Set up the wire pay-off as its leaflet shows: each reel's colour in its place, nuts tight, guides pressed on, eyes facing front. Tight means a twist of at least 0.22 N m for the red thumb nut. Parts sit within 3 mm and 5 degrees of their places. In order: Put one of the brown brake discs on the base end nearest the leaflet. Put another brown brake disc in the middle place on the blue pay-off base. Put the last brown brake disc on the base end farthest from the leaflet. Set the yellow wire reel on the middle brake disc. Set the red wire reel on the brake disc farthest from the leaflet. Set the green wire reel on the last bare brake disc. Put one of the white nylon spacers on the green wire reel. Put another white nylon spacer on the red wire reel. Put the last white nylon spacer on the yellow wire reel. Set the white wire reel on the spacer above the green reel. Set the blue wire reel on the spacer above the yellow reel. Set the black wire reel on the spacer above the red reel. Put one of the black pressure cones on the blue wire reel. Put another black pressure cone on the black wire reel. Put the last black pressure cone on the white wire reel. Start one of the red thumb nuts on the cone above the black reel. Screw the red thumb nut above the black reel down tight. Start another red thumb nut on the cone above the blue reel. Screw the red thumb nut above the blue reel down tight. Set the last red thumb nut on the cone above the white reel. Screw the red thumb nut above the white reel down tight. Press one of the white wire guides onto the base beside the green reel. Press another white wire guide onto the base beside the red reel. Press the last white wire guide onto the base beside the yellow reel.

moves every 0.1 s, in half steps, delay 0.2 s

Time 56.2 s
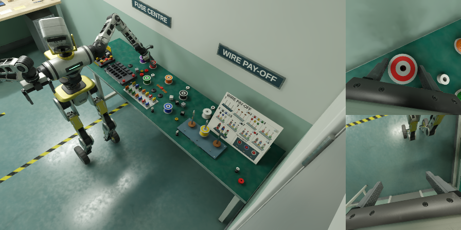C550 R335724460500600500570500571110e266688467 L468821670557582505509499400076e395718662

L500500500500500500492
hold
L500500500500500500492
hold
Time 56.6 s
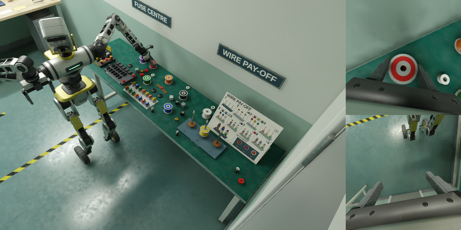C550 R335724460500600500570500571110e266688467 L468821671557582505509499400067e395718662

hold
L502474492502500500500
L507452480502502500500
L519448451502504500500
L531454422500506500500e513468485
L538462408500506500500e517480487
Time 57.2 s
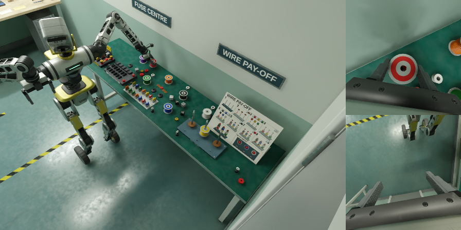C550 R335724460500600500570500571110e266688467 L470814666557582505508501400067e397710659

L538464404498506500500e523482485
L540466402498508498500e533484482
L540468404500508498500
L540468406500506500500
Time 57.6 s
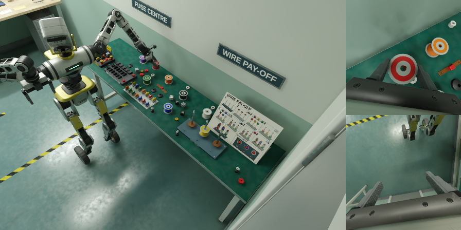C550 R335724460500600499570501571110e266688467 L478806645557582502503500400067e402706656

L538468404500506500500
L538470404500506500500
L540470402498508500500
L540470404498508498500
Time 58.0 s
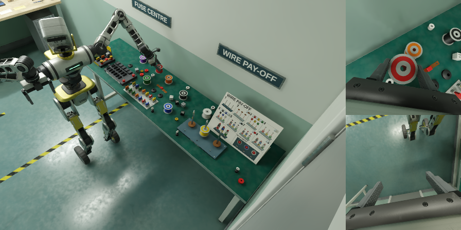C550 R335724460500600500570501571110e266688467 L486800625557582500499501400067e410705652

L540470404500506498500e543528487
L540470402500506498500
L540470402500508500500
L540468404498508500500
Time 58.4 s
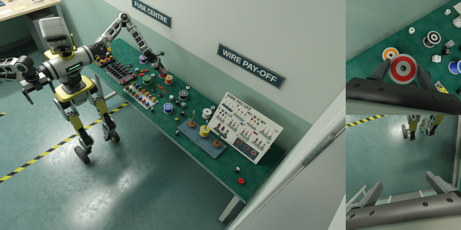C550 R335724460500600500570500571110e266688467 L496793601557582497493501400067e419712649

L540470404498506500500
L540470402500506498500
L540470402500506498500
L542470404498506498500
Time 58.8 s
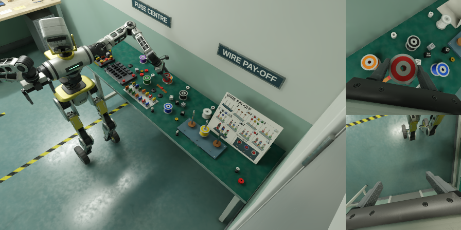C550 R335724460500600500570500571110e266688467 L504787580556582494488501401067e431730644

L540470404498506498500
L538470402500506498500
L538470402500508498500
L538470402500508500500
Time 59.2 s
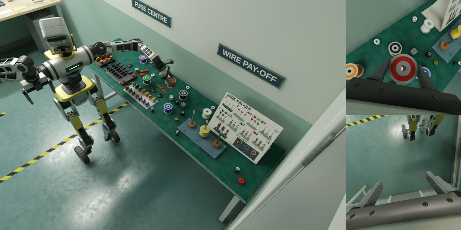C550 R335724460500600500570500571110e266688467 L513781560556582491484500401067e442753626

L538470402500506500500
L538470402500506498500
L538470402500506498500
L538470404498508498500
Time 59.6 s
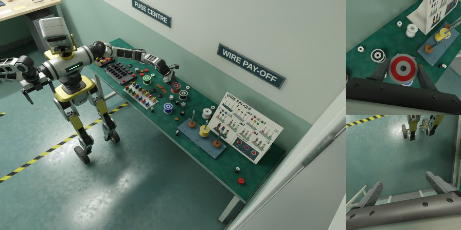C550 R335724460500600499570501571110e266688467 L520775541556582489479501402067e449756601

L536472408498508498500
L529476428
L521482447
L514492473498502498500
